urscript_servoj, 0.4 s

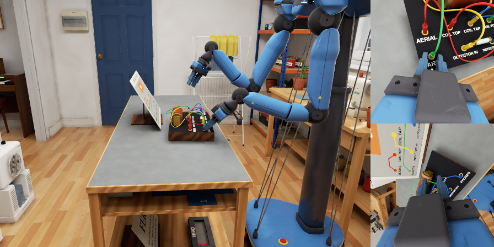R joints 0 17 120 0 -109 58, 570 -216 227, 48 0 -88, -75 -53 -41, 24. L joints -16 -9 115 6 -64 -8, 499 73 68, 61 -28 -74, -40 -92 1, 24. Torso joints 704. Base. Camera 622 1337 493, -1 -95 -31, -100 1 1
servoj([0.0027, 0.3042, 2.1024, 0.0059, -1.9099, 1.0172]) # right
rq_move(189) # right
servoj([-0.2773, -0.1610, 2.0044, 0.1104, -1.1134, -0.1439]) # left
rq_move(189) # left
set_torso([0.704])
set_base([0.000, 0.000, 0.0000])

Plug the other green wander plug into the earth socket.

servoj([0.0026, 0.3042, 2.1013, 0.0058, -1.9093, 1.0172]) # right
servoj([-0.2728, -0.1649, 2.0217, 0.1129, -1.1328, -0.1462]) # left
rq_move(188) # left
set_base([0.000, 0.000, 0.0003])
